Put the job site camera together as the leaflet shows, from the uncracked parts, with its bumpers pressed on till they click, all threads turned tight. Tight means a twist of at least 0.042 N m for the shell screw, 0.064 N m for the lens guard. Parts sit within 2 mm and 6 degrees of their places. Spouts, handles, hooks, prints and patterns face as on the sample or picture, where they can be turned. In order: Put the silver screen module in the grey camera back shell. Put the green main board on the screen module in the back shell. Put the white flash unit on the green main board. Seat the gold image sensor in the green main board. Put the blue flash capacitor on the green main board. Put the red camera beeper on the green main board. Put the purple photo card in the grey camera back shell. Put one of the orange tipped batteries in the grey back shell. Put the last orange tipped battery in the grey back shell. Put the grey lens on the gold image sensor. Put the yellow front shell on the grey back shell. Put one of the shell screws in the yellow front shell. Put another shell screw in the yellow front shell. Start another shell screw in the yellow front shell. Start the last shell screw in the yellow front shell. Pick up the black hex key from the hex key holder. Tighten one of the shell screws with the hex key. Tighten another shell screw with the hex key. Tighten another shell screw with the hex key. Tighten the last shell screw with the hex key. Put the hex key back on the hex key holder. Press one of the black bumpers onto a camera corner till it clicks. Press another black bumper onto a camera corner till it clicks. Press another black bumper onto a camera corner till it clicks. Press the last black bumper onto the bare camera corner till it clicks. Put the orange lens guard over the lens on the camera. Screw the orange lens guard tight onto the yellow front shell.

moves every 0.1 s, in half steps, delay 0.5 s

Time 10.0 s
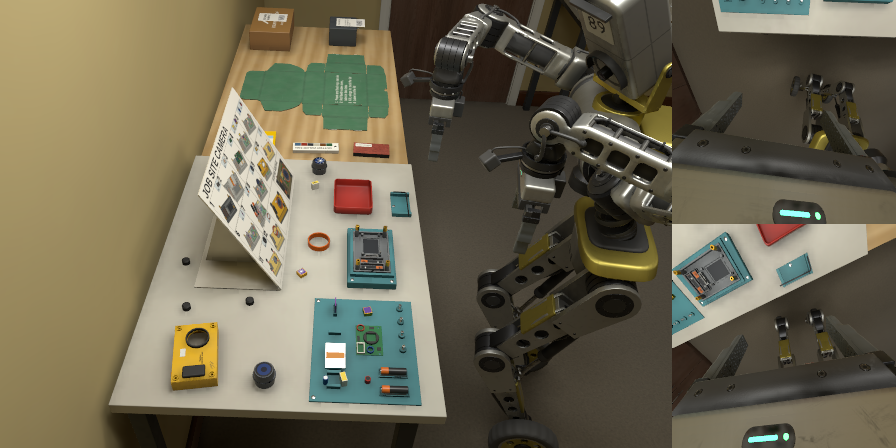C542 R564683518500600500521500598110e596639582 L588668432500600500521500598110e647624393

hold
B500500502
B501500507
B502500514
B502500521
B503500528
L501500499 B504500535
B505500541
R500500497 B505500547
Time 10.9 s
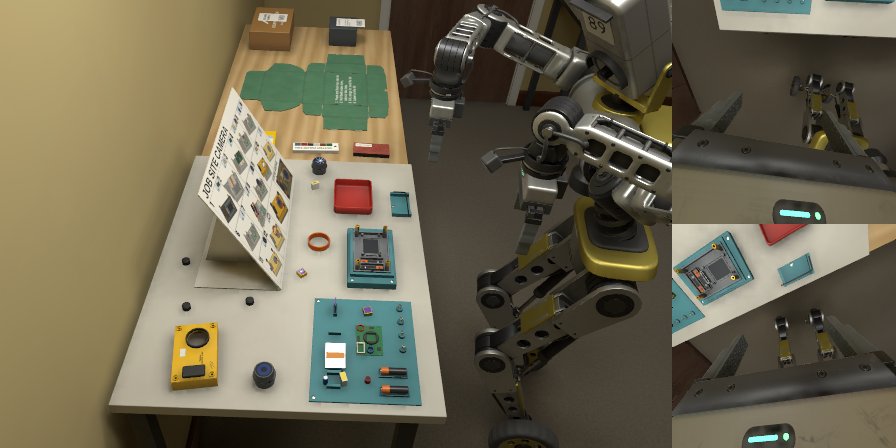C542 R564683517500600500520500598110e595639582 L589668431500600500520500598110e648624392

B506500552
L501500499 B507501558
B507501563
B508501567
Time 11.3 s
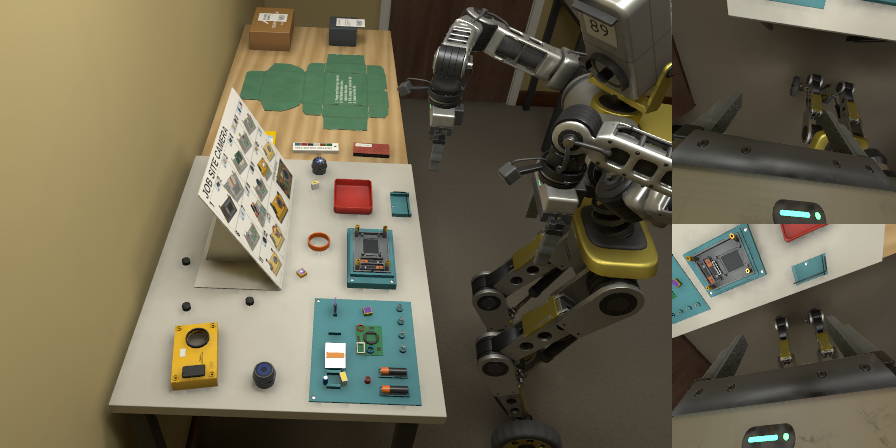C542 R562683508500600500511500599110e588639576 L595668425500600500511500599110e656624392

B508500571
B508500575
B509501577
B509501580
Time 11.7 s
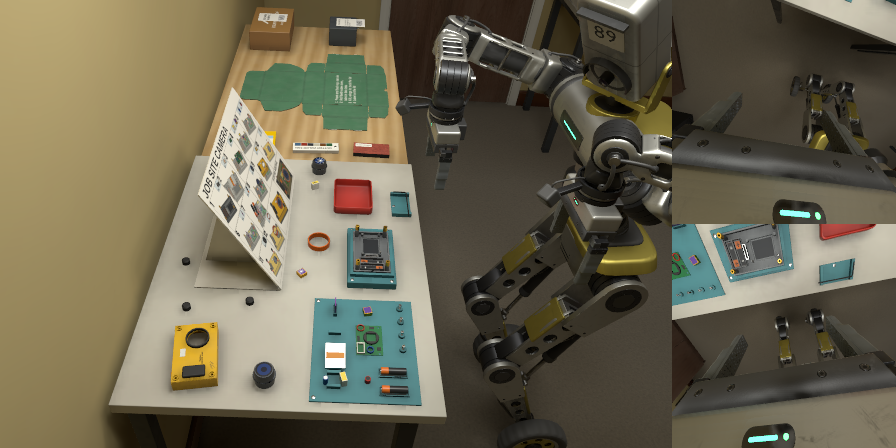C542 R561683493500600500497500600110e576639563 L605668416500600500497500600110e672624392

B509501582
L501500501 B509500583
B510500583
B510501583
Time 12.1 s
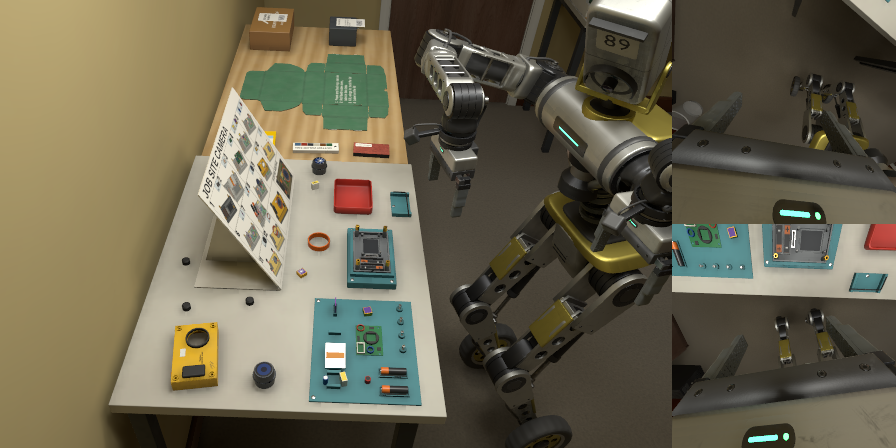C542 R564683469500600500472500596110e562639543 L625668405500600500472500596110e694624397

B510501583
R501500499 B509501582
B509501580
B509501577
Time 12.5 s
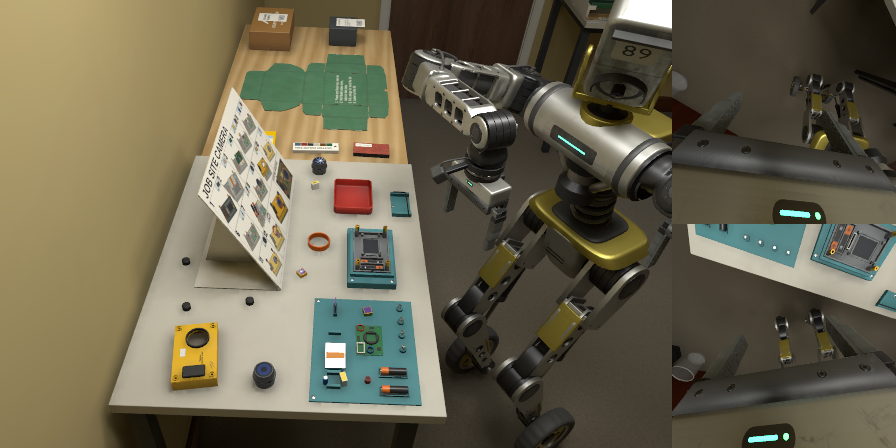C542 R572683445500600500449500586110e553639517 L648669399500600500449500586110e716624408

B508500574
B508500571
B508500567
B507501563
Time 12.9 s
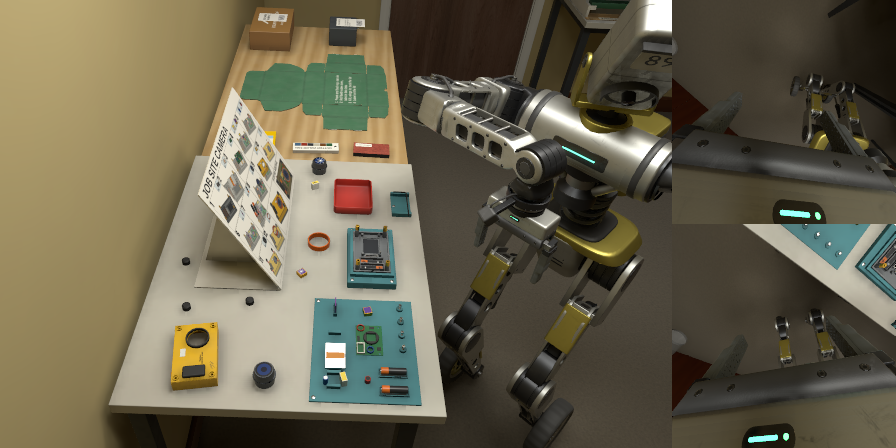C542 R587683424500600500429500571110e550639489 L672669398500600500429500571110e735625424

B506501558
B506500552
R499500501 B506500546
B505500541
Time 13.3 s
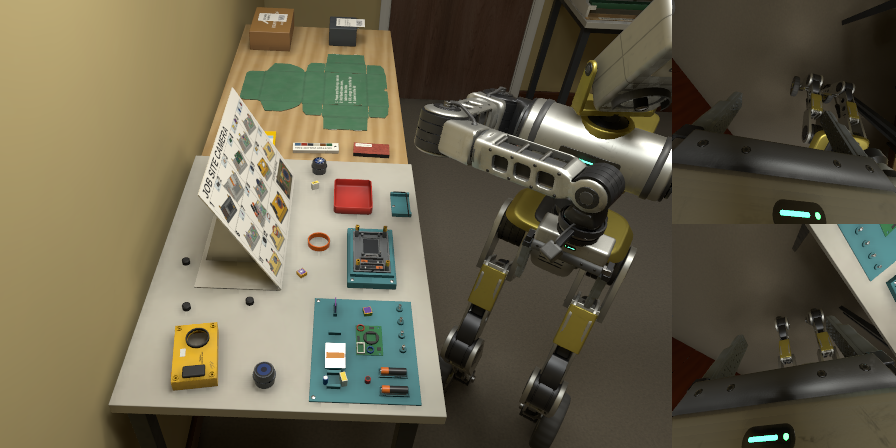C542 R604683409500600500415500553110e553639463 L692668403500600500415500553110e749625443

L499500499 B504500535
B503500528
B502500520
B501500514
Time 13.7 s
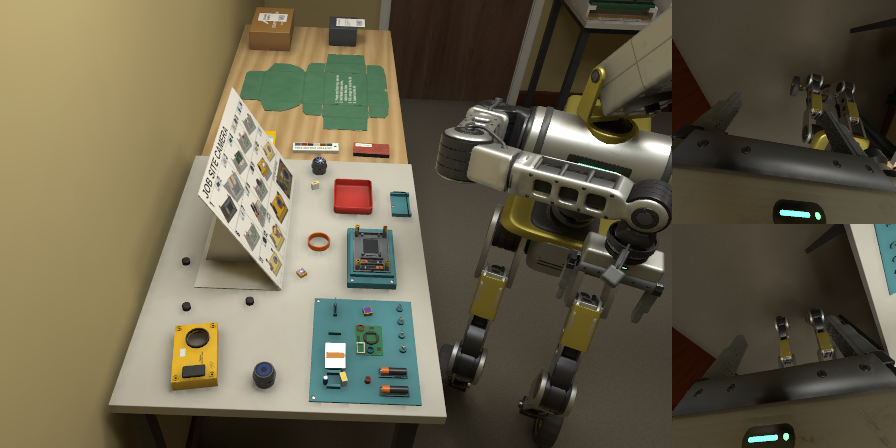C542 R619683401500600500407500538110e560639445 L707669410500600500407500538110e756624459

R497500500 L499500499 B501500507
B501500500
B501500492
B502500484
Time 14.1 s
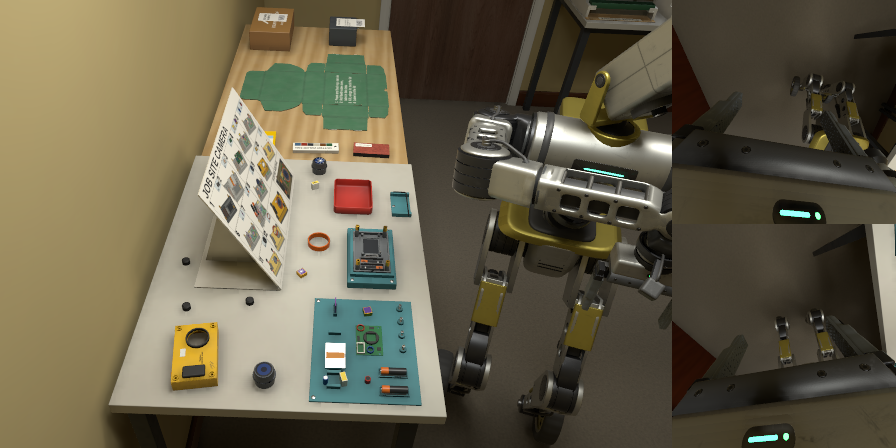C542 R628683397500600500404500529110e566639434 L715669414500600500404500529110e759624470

B503500476
B504500469
B505500462
B506500455
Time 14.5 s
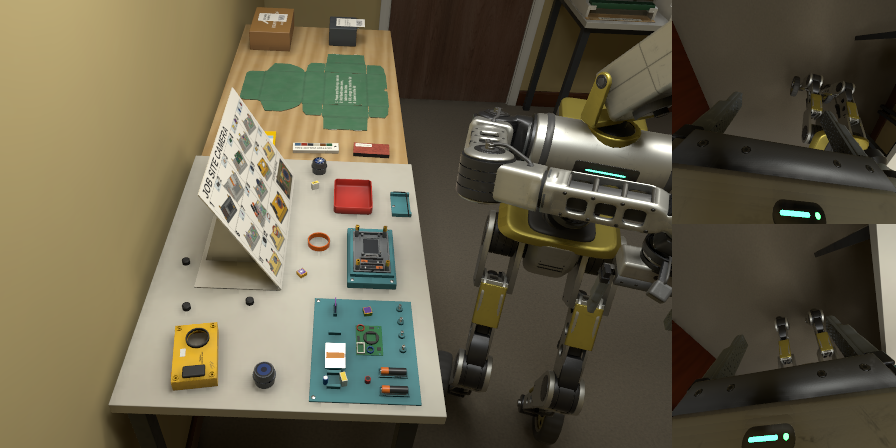C542 R629683396500600500404500527110e567639432 L716669415500600500404500527110e759624472

L499500499 B507500448
R497500500 B508499442
B509499437
B509499433
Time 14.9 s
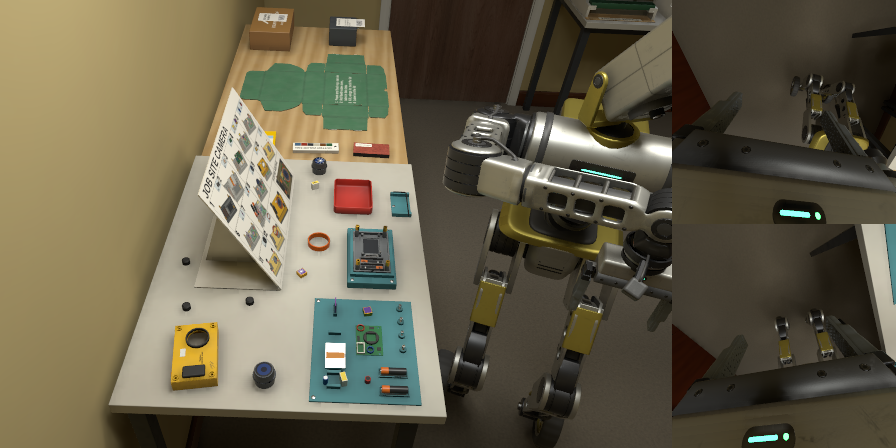C542 R622683397500600500406500533110e562639436 L710669409500600500406500533110e757624463

B509500428
B510500424
B511499422
B511499420
